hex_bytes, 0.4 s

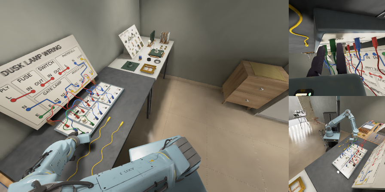R -378 622 222, -12 74 67, -98 0 -18, 27. Base. Camera 677, 0 76 65, 100 0 0

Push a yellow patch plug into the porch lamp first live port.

77B62A6848DF8FF90BA0F800800800
